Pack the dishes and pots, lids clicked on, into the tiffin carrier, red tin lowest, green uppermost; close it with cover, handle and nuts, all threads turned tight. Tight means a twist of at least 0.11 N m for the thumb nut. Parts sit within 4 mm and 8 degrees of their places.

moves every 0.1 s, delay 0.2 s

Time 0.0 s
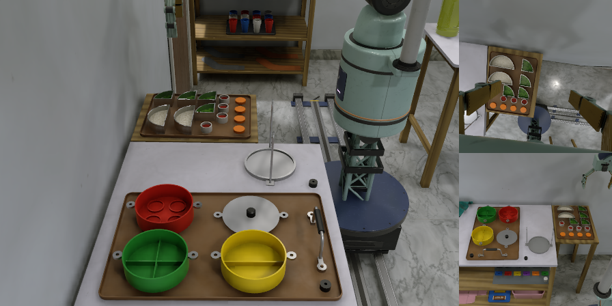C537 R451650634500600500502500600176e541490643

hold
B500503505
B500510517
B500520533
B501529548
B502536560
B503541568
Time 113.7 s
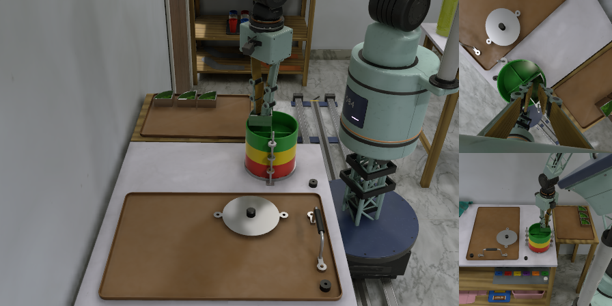C537 R521674537500600500434500575022e564484567

R501513499
R502510499
hold
R500502500
hold
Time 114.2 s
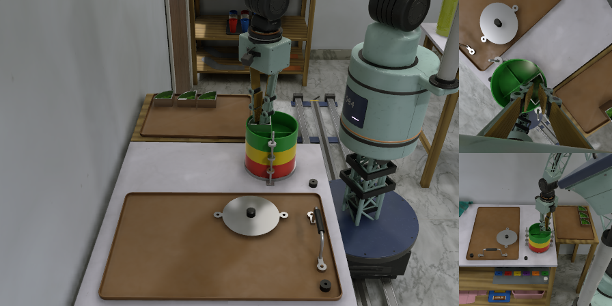C537 R521680537500600500434500575022e559487563

hold
R500500500500500500490
R500500500500500500490
R500500500500500500490
R500500500500500500495
hold
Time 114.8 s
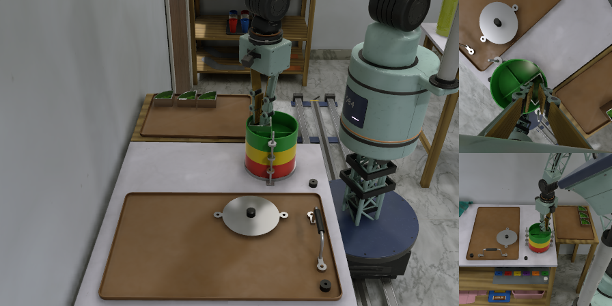C537 R521680537500600500434500575013e559488563

hold
hold
hold
R500488500
R498475500
R486468502
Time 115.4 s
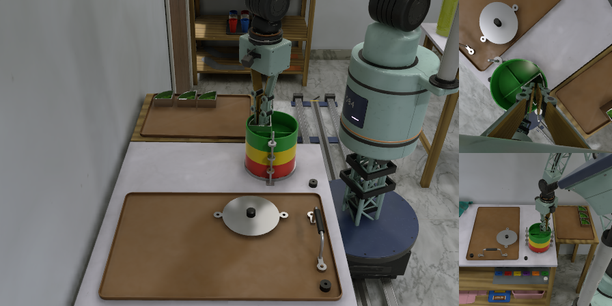C537 R521679537500600500434500575006e561487564

R470472505
R460484516
R458494527
R458505535
R461510538
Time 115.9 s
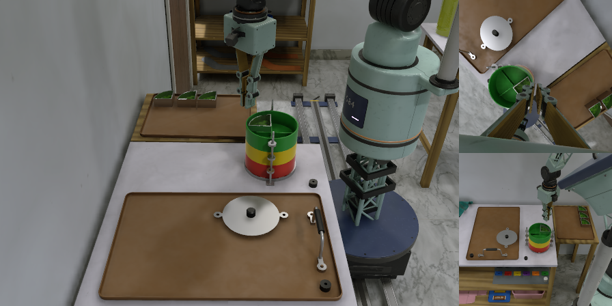C537 R506667543500600499434501575006e561483574

R463513539501500501500
R463513540
R465513541
R465513542
R467513542
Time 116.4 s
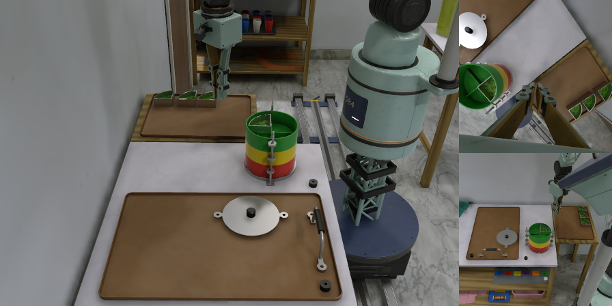C537 R486673563502600499434502575006e546489585

R466513542
R467513542502499502500
R466513542
R468513543
R467513543
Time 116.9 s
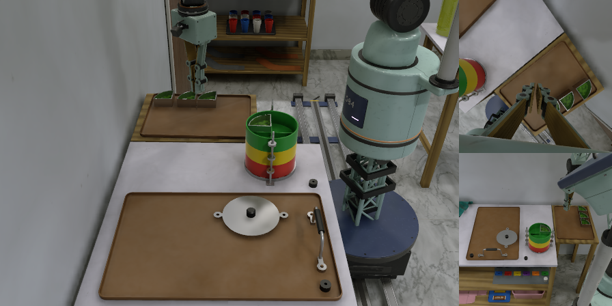C537 R469679585501600499433502574006e532497597

R466513542
R466513542
R466514542
R466514541
R469516536
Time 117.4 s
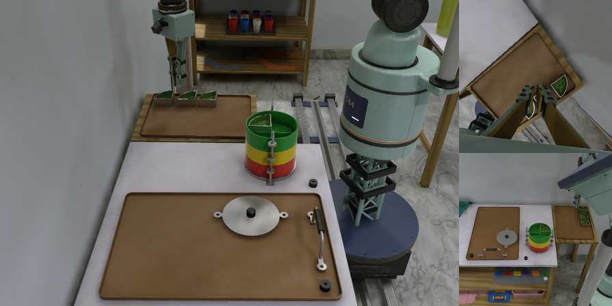C537 R451686607501600499433502574006e520506610

R474518530
R481519521
R489517512501499502500
R496511505
R499506502
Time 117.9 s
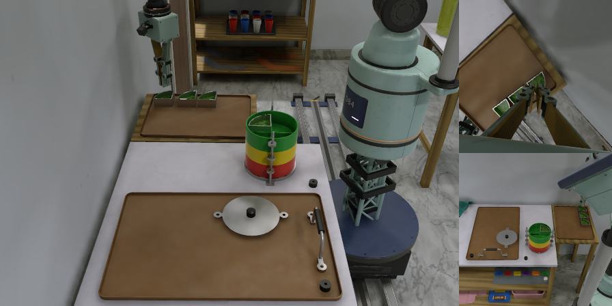C537 R439694621501600499433502574006e510516619

hold
R500501500
hold
hold
hold
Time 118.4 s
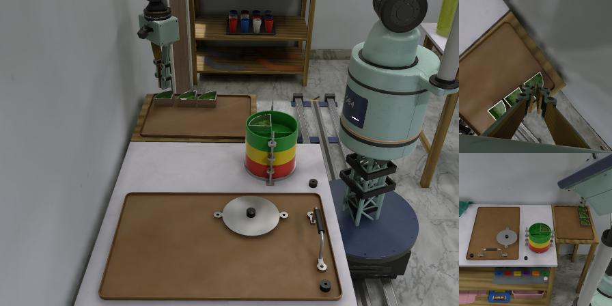C537 R439696621500600500432500574006e510517619

R500511500
R500522500
R500526500
R500519500
R500510500
R500504500500500500517
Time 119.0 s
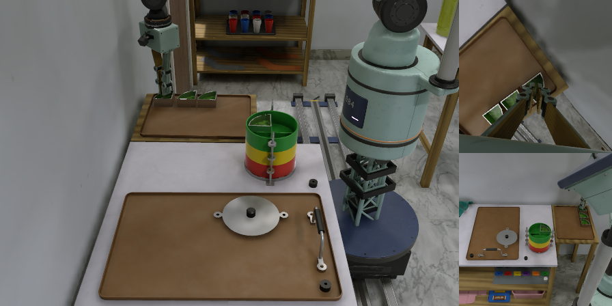C537 R439703621500600500432500574006e506522619

hold
hold
hold
hold
hold
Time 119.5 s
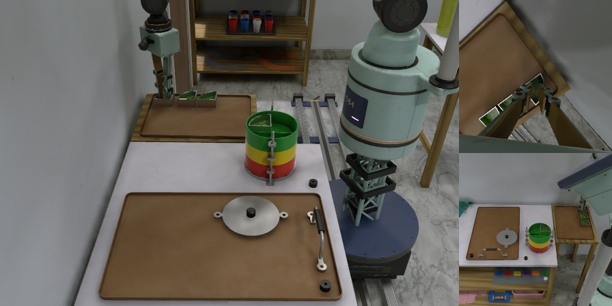C537 R439706621500600500432500574021e504523619

R501487500
R502474498500501500500
R509462492500504500500
R517461484500508500500
R528467474500513499500
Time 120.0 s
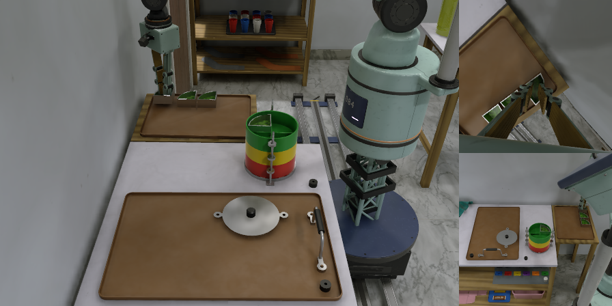C537 R439701621500600500433500574021e507520619

R534476467500516499500
R536484464500518499500
R537484463500519499500
R537484462500518498500
R536485461499518498500
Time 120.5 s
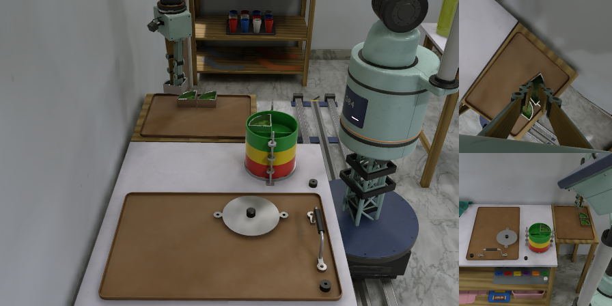C537 R456684605498600500456499590021e525501607

R537485462499518498500
R537485462499518498500
R536485461499518498500
R536485461498518498500
R536484462498518498500
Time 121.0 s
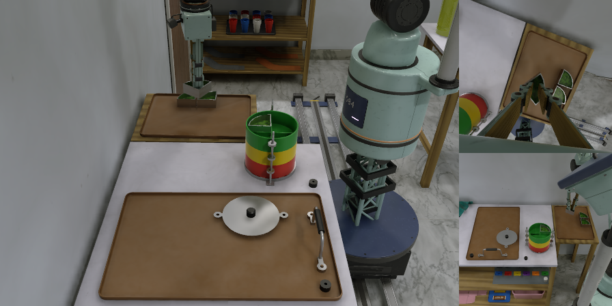C537 R475676585498600501488498599021e540491595

R537484462498519498500
R537485462499518498500
R537485462499518498500
R538485463498518498500
R539486463498518498500
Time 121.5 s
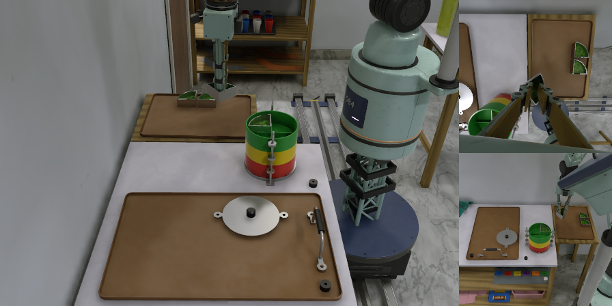C537 R493669567498600501519499598021e554484586

R540491464498519498500
R541495464499519498500
R543497467499519498500
R543497469498518498500
R542501475498517498500
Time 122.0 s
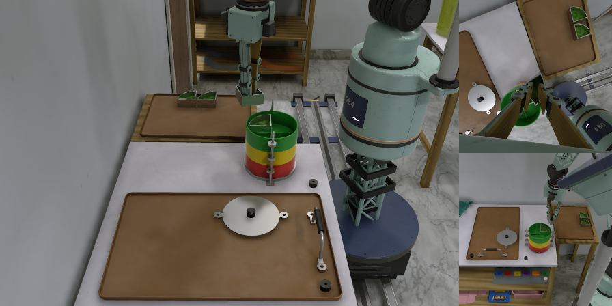C537 R514663547498600501552500586021e570478578

R539505481498515498500
R529510489498510498500
R517511495498506498500
R507510499
R502506499
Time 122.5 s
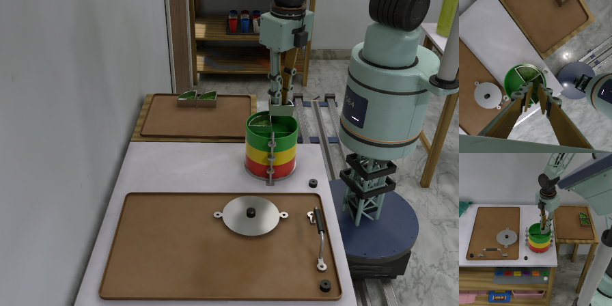C537 R535664536498600501574501567021e580476571

R500503500
R500501500500500499500
hold
R500499500
hold
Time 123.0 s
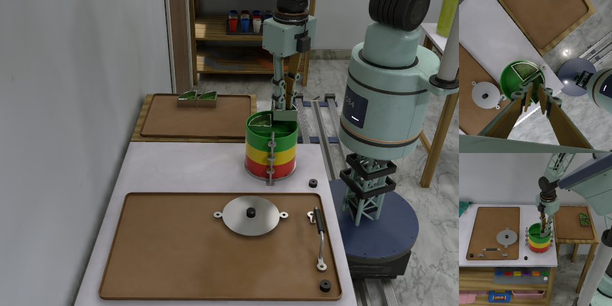C537 R536667535500600500575500566021e578477570

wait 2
R500503500
R499507499
R499511499
R500514500
R502515502
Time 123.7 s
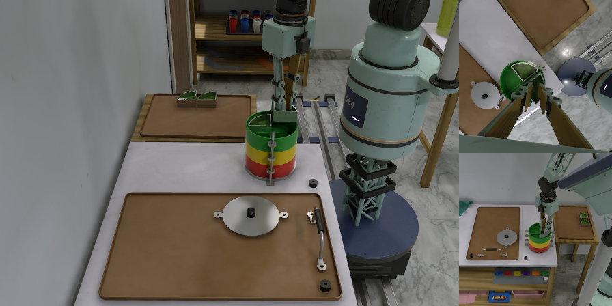C537 R536669535500600500575500566021e576479568

R503515503
R502515502
R500515500
R499513499
R499509499
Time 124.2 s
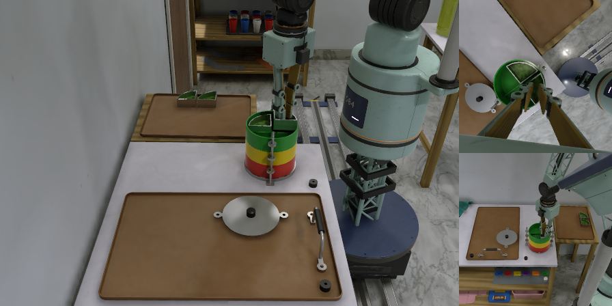C537 R536677536500600500575500566021e569483563

R499505499
hold
hold
R500500500
hold
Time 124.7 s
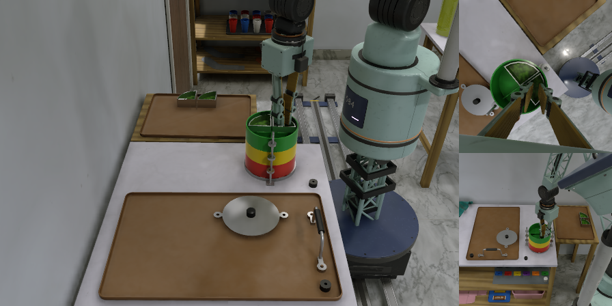C537 R536680535500600500575500566021e567485561

hold
R500500500500500500490
R500500500500500500490
R500500500500500500490
R500500500500500500490
R500500500500500500495
hold
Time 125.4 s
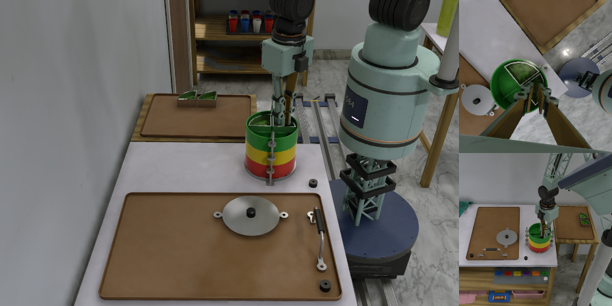C537 R536681535500600500575500566013e567485561

hold
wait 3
R499487500
R496474501500501500500
R484465506500507500500
R469468511500513500500
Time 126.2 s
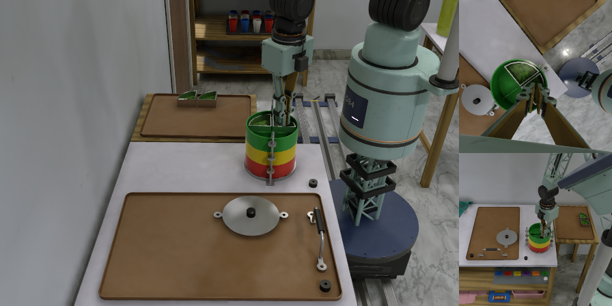C537 R536677535500600500575500566005e571482564

R461480520500516500500
R460493527500518500500
R461503532501519500500
R464507535501520501500
R466510537502520501500
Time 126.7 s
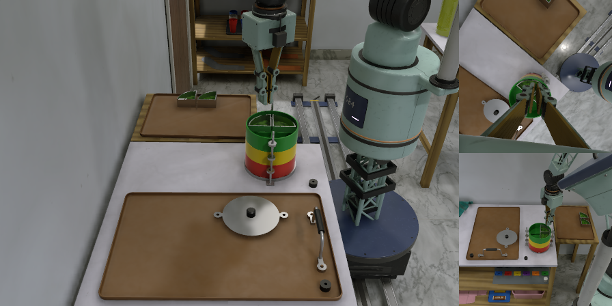C537 R519666545501600499590500544005e567479577

R467513539502520501500
R468514540502519502500
R469513540502519502500
R469514541502519502500
R470515541502519501500
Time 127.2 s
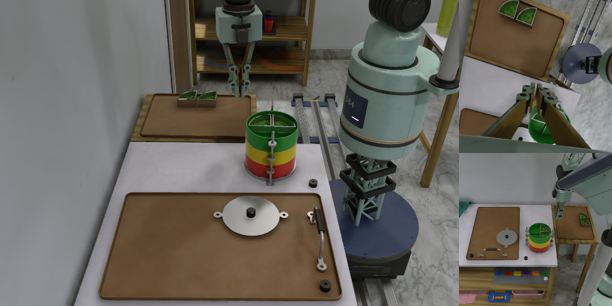C537 R503671563502600499599499513005e556483585

R470514542502519501500
R470514542502520502500
R471514541502520502500
R471514541502519502500
R470514542502519501500
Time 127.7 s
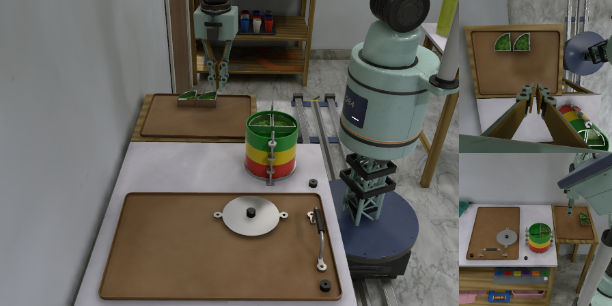C537 R486679587501600498596498474005e539491599

R470514542502519501500
R469514541502519501500
R470515540502519501500
R472518537502518502500
R474520531502515502500
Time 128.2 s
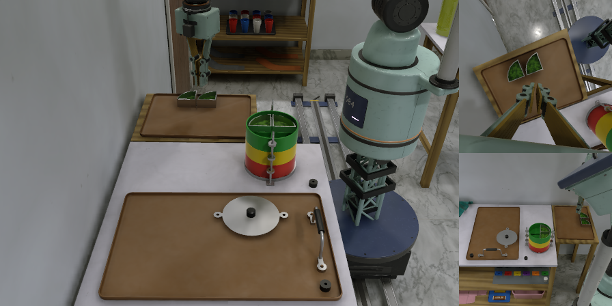C537 R470686608502600498581498442005e527500612

R482520521502511502500
R489517512502506502500
R496511506502503502500
R499507502501501501500
hold
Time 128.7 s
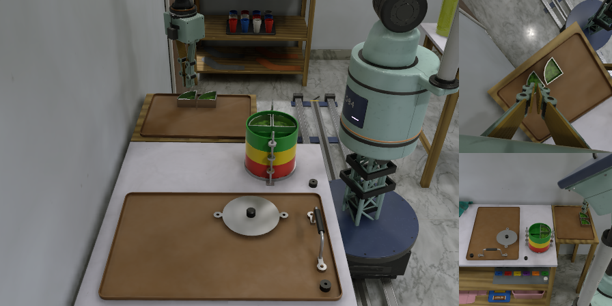C537 R460694620501600499568499427005e519507618

R500501500
hold
hold
hold
R499512500
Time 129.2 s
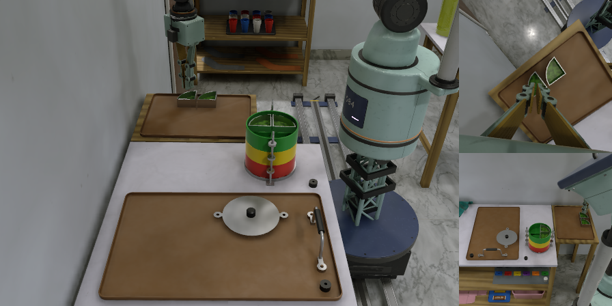C537 R460696620500600500567500426005e518508618

R499523499
R499526499
R500518500
R500510500
R500504500500500500518
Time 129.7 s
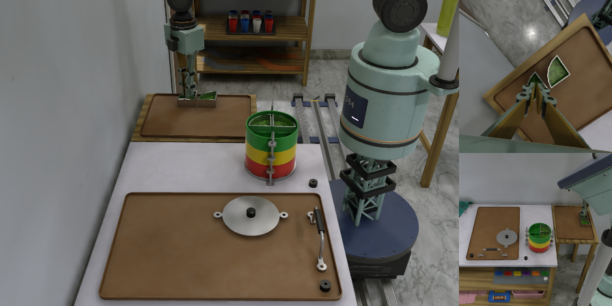C537 R460705620500600500567500426005e512515618

hold
hold
hold
hold
hold
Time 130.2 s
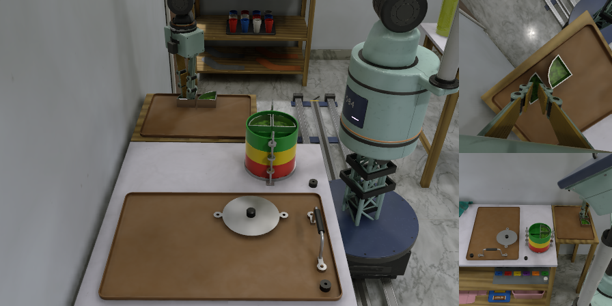C537 R460706620500600500567500426022e511515618

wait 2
R500487500
R500473498500499500500
R501460492500494500500
R501458482500488500500
R502464469500480500500
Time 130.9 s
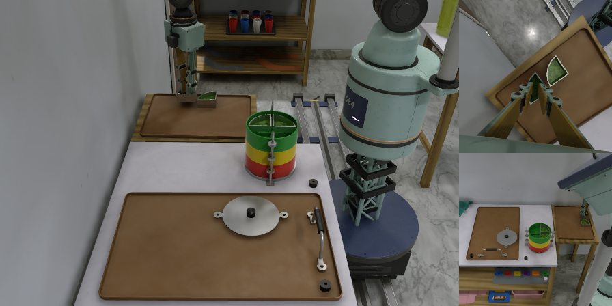C537 R460696619500600500570500429022e518508617

R503474458500473500500
R505483454500470499500
R507485454500469499500
R509485454499469499500
R510486454499469499500
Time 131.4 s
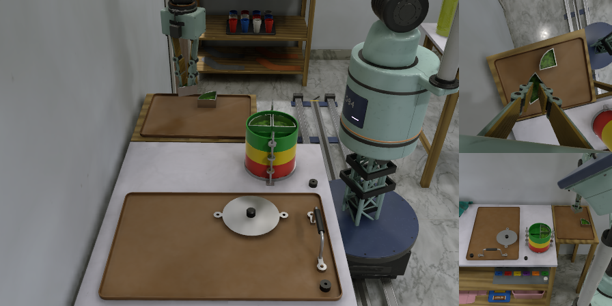C537 R462682598499600501595501469022e528499604

R513486455499469499500
R515486456499469500500
R517485457498469500500
R520484457498469499500
R521486458499470498500
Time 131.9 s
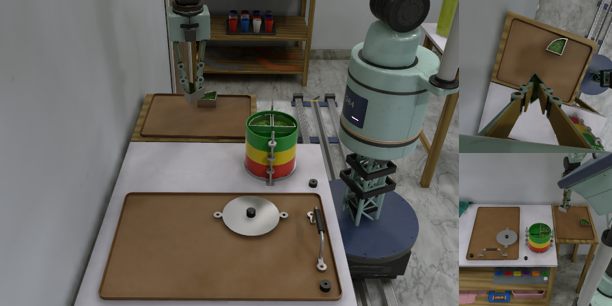C537 R469674574499600501596501527022e537494590

R524486460499470499500
R527486462499469499500
R529485463498469499500
R530485464498469498500
R532486467499470498500
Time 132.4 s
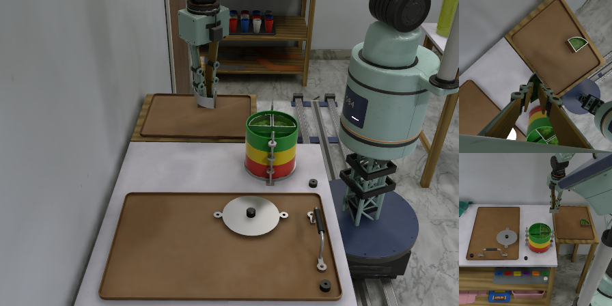C537 R483666553499600501566500575022e550488580

R534489468499470499500
R536493470499469499500
R538496472499469498500
R538499474499470498500
R540500476499470498500
